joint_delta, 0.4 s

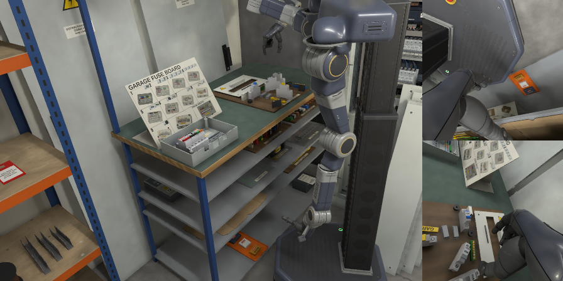R joints 38 104 106 80 -82 -105 -136, 286 -574 1082, 0 1 -100, 92 40 0, 38, tips 15 10 124, 15 83 125, 7 43 74, -10 40 66, -22 39 60. L joints 37 -10 2 18 70 -37 48, 171 91 513, 73 -58 -38, 49 5 87, 96, tips 15 12 123, 21 -106 124, 4 -106 125, -13 -107 122, -28 -104 102. Torso joints 660. Base. Camera 162 1231 1616, 23 -84 -50, -97 -21 -10

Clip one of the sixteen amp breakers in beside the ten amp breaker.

R524424584484539587452501t499499500i500500500m500500500r500500499l500500500 L502505501490503501492500 T501 B500500500
